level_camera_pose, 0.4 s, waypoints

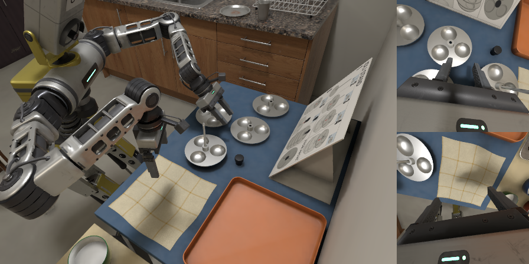R -145 544 466, 0 100 0, -10 0 -99, 110. L 61 641 724, 59 75 -29, -45 0 -90, 48. Base. Camera 1569, -5 70 71, 100 7 0
R464636367500600500490500401110 L515660431559575471455500410048 B500500500

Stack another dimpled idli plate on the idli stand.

L533661434563575480469501405048
